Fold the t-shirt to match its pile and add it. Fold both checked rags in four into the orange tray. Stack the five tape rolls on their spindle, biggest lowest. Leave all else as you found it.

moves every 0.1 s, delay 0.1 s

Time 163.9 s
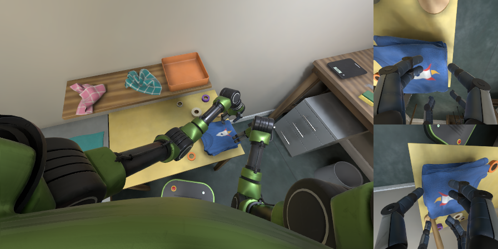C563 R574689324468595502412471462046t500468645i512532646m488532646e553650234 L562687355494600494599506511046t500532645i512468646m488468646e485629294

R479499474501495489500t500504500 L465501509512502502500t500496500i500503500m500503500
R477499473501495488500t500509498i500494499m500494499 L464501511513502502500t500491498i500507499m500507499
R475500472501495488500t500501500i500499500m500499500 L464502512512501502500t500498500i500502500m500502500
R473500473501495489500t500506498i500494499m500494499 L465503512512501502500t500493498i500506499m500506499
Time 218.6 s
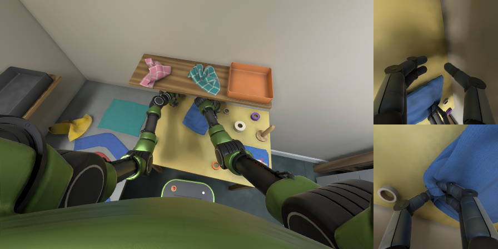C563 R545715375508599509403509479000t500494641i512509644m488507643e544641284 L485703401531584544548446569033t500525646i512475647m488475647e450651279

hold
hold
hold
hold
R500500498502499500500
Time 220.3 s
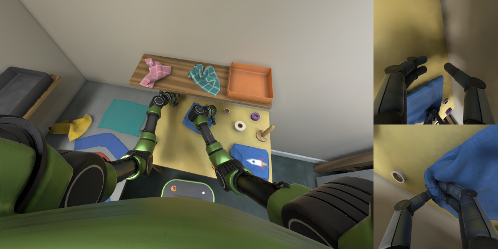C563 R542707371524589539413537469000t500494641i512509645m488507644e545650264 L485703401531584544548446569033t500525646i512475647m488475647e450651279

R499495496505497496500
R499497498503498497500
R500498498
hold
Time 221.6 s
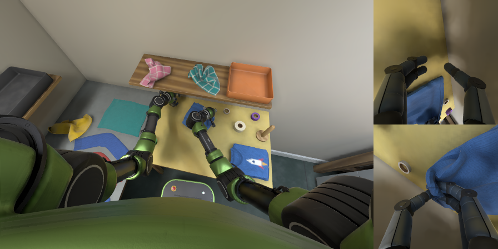C563 R539700367527582550419547465000t500494641i512509645m488507644e546653256 L485703401531584544548446569033t500525646i512475647m488475647e450651279

R489477487505494496500
R490478488505494496500
R492481490505495497500
R493485492504496497500
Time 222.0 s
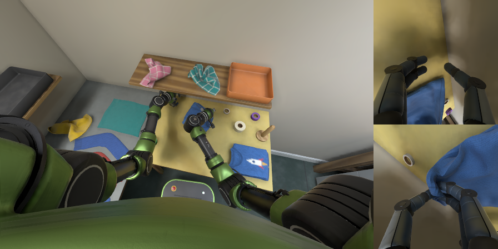C563 R536693364527579555423552463000t500494641i512509645m488507644e548654251 L485703401531584544548446569033t500525646i512475647m488475647e450651279

R495489494
R497493496502499499500
hold
hold
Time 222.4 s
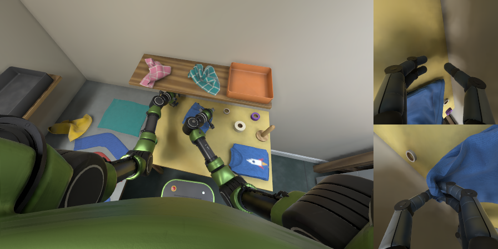C563 R534691363527577558424554463000t500494641i512509645m488507644e548655249 L485703401531584544548446569033t500525646i512475647m488475647e450651279

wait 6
L504499499
L508499500499500499500t500501500
L515499501498501498500
L520499503497502498500m500499500
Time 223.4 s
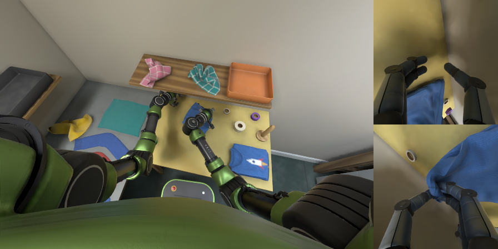C563 R534691363527577558424554463000t500494641i512509645m488507644e548655249 L487703401532584544548446569033t500526646i512475647m488475647e451651280

L527500503496503497500
L532500504495504497500i500499500
L536500505495504497500
L536500505495504497500
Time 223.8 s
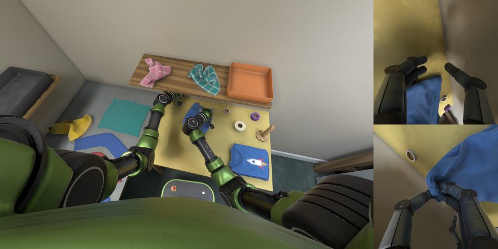C563 R534691363527577558424554463000t500494641i512509645m488507644e548655249 L495703402536585539549448570034t500526646i512475647m488475647e453649285

L534500504495504497500
L529500503496503497500t500501500
L523500502497503497500
L516499502498502498500
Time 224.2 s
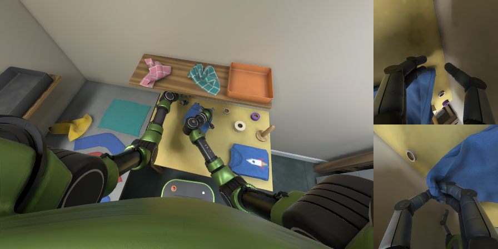C563 R531686365526577558424554463000t500494641i512509645m488507644e546650251 L504699406540586533549450571035t500527646i512474647m488475647e454642292

L510499500
hold
hold
hold
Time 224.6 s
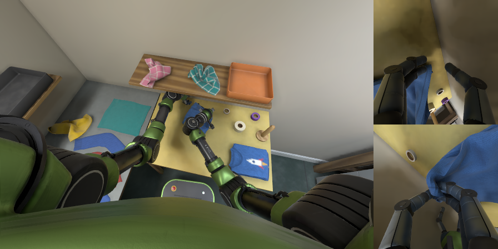C563 R531686365526577558424554463000t500494641i512509645m488507644e546650251 L506699406541586531550450571035t500527646i512474647m488475647e455641294

hold
R501501500 L498499500
R503503501 L495499500
R505507503 L491499501
R506510505 L487499501
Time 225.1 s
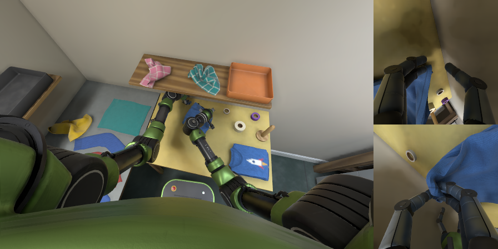C563 R532688366526577558424554463000t500494641i512509645m488507644e546650252 L505699406541586531550450571035t500527646i512474647m488475647e455641294

R508513507 L484500501
R509516509 L483500502501500499500
R510518509 L483500502
R509519509 L484499501
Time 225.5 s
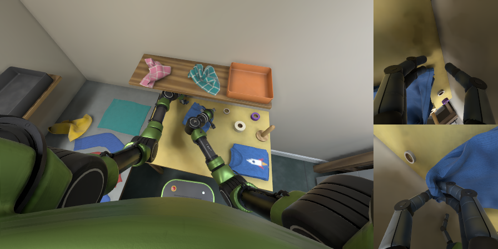C563 R535692369526577558425554463000t500494641i512509645m488507644e546650254 L500700407542585532549449571035t500527646i512474647m488475647e453641294

R509520508499499501500 L486499500
R509520508498499501500 L487499499
R509520508497500502500 L489499498
R509519508497500502500 L490499496
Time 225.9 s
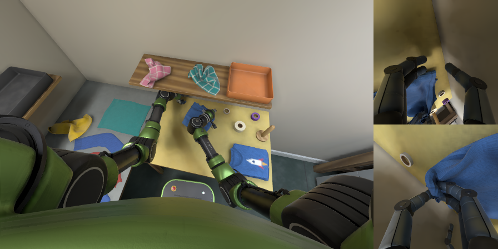C563 R541704370526579556424552462000t500494641i512509645m488507644e548654254 L498704405542585532550449570035t500527646i512474647m488475647e453646291

R508518506497500502500 L491499496
R507516505497500502500 L493499495
R505512503 L496499495
R504509502 L498499495
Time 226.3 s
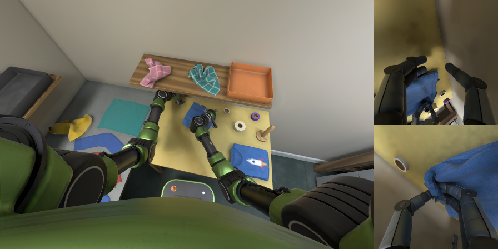C563 R543709372524581554423550460000t500494641i512509645m488507644e548653256 L496704404542585532550449570035t500527646i512474647m488475647e452647290

hold
R501502500
hold
hold
hold
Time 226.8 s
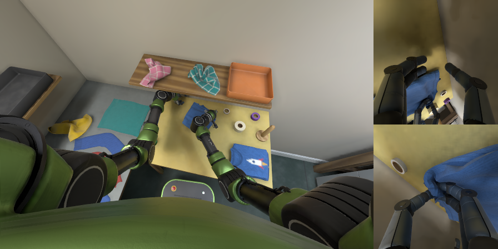C563 R543710372524581554423549460000t500494641i512509645m488507644e547653257 L495704404542585532550449570035t500527646i512474647m488475647e452647289

hold
hold
L500498499
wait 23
R501499500t500510495i500489496m500493497
Rt500499500i500499499m500502500
R502498500t500488503i500508501m500511502
Rt500485504i500511502m500513503
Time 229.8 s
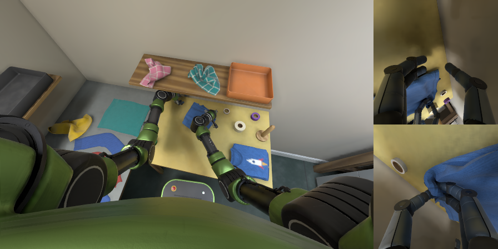C563 R543710372524581554423549460001t500492642i512510645m488509644e547653257 L495704404542585532550449570035t500527646i512474647m488475647e452647289

Rt500485504i500512502m500512503
R500497498t500493502i500507501m500506501
R500495496i500502500
R499493495t500501500
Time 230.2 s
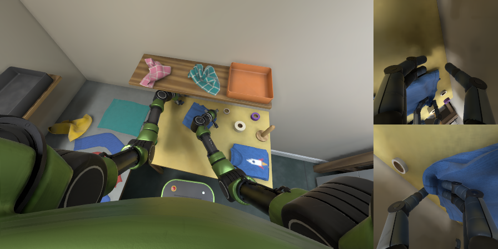C563 R543710372524581554423549460024t500479646i512520647m488520646e548653257 L495704404542585532550449570035t500527646i512474647m488475647e452647289

R499492495
R499491495
R499491495
hold
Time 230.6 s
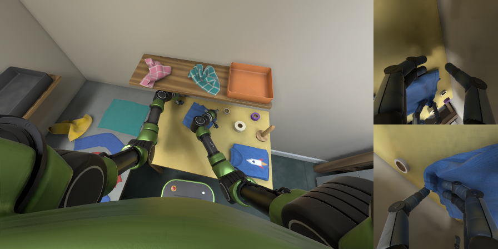C563 R543707371524581554423549460023t500480646i512520646m488520646e548653255 L495704404542585532550449570035t500527646i512474647m488475647e452647289

R500497498499500500500
R500498499
hold
R500499499
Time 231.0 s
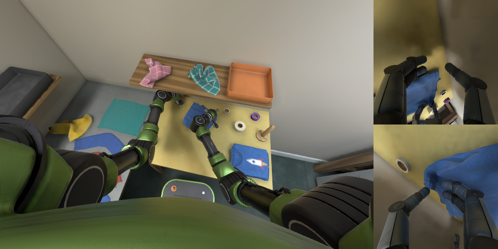C563 R540702373524581553423549459023t500480646i512520646m488520646e546649257 L492699406542585532549449571035t500527646i512474647m488475647e450643291

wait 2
R502500498
R503501498
R504502497
R505503497t500501500
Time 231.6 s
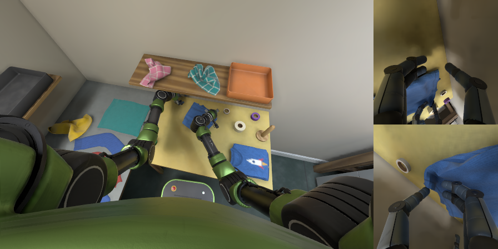C563 R544707370524582553423549460023t500480646i512520646m488520646e549654254 L495704404542585532550449570035t500527646i512474647m488475647e452647289

R505503497i500499500m500499500
R505503497
hold
Rt500499500
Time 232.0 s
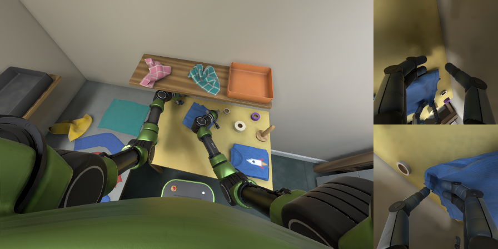C563 R542704372524582553423549459021t500480646i512519646m488519646e547650256 L492699406542585532549449571035t500527646i512474647m488475647e450643291

hold
Rt500501500i500498500m500498500
Rt500505498i500497499
Rt500510496i500494498m500494498
Rt500513495i500491497m500492497
Rt500512496i500491497m500491497
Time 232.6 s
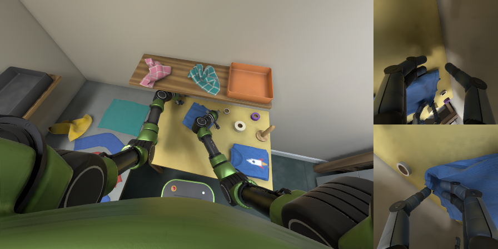C563 R545708369524582553423549460012t500486643i512515645m488516645e549654254 L495704404542585532550449570035t500527646i512474647m488475647e452647289

Rt500511496i500491497m500491497
R500500499t500510496i500491497m500491497
Rt500507497i500493498m500493498
Rt500506498i500492498m500495499
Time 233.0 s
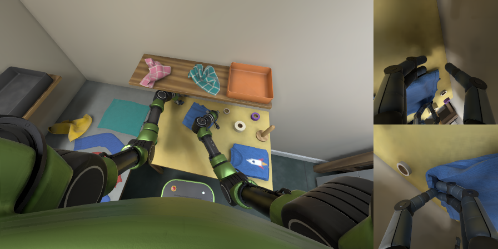C563 R542704372524582553423549459000t500497640i512508643m488505642e547650256 L492699406542585532549449571035t500527646i512474647m488475647e450643291

R500500499t500506498
Rt500509496i500491496m500494498
R500500498t500510495i500489496m500493497
Rt500510495m500492497
Rt500511495i500488495m500492497
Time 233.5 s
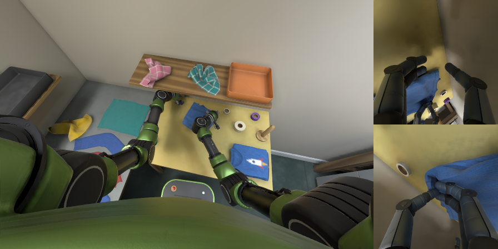C563 R545709369524582553423549460000t500498640i512507644m488504643e549654253 L495704404542585532550449570035t500527646i512474647m488475647e452647289

Ri500488495m500491497
Rt500511494
R501500499t500512494i500487494m500491496
Rm500490495
hold
R500498499501500500500i500486494
R499496498
R499493497502500499500t500512493
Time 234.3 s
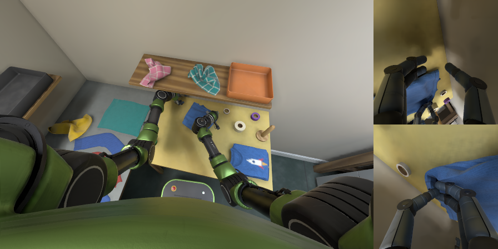C563 R545708369524581553423549460000t500499641i512507645m488504643e549654253 L495704404542585532550449570035t500527646i512474647m488475647e452647289

R498490496502500499500
R498487495503500498500
R497485494503500498500
R497484494503500498500
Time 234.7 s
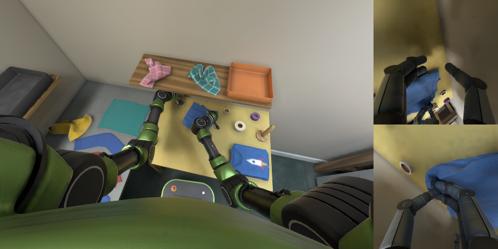C563 R544705368525579555423551461000t500499641i512506645m488504643e550654251 L495704404542585532550449570035t500527646i512474647m488475647e452647289

R497484494503500498500
R497485495503500498500
R498487495503500499500
R498490496502500499500
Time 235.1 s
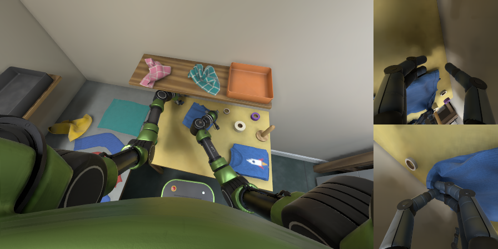C563 R541696369526577558425554462000t500499641i512506645m488504643e548650252 L492699406542585532549449571035t500527646i512474647m488475647e450643291

R499492496
R499495497501500499500
hold
R500499499
